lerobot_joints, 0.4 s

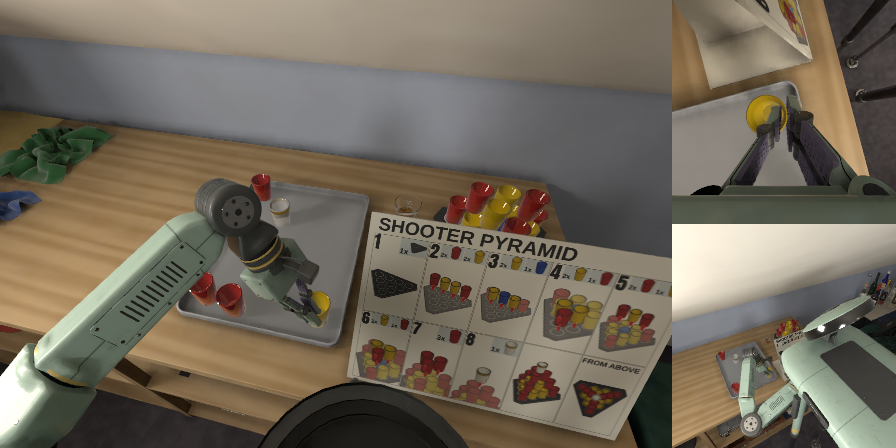R joints -105 77 81 135 69 97 73, 471 114 73, -7 -42 -91, -96 27 -5, 6. Torso joints 617. Base. Head 12 48. Camera 233 17 585, 66 14 -74, 21 -98 0
{"j1.pos": -105.4, "j2.pos": 77.3, "j3.pos": 80.8, "j4.pos": 134.9, "j5.pos": 68.8, "j6.pos": 96.6, "j7.pos": 73.4, "grip.pos": 5, "t1.pos": 617.3, "forward.pos": 0.0, "left.pos": 0.0, "turn_left.pos": 0.0, "pan.pos": 12.0, "tilt.pos": 47.9}

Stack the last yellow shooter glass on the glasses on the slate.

{"j1.pos": -102.0, "j2.pos": 82.2, "j3.pos": 72.3, "j4.pos": 134.7, "j5.pos": 60.9, "j6.pos": 94.8, "j7.pos": 63.2, "grip.pos": 0, "t1.pos": 617.3, "forward.pos": -0.1, "left.pos": 0.1, "turn_left.pos": 0.0, "pan.pos": 12.0, "tilt.pos": 47.9}
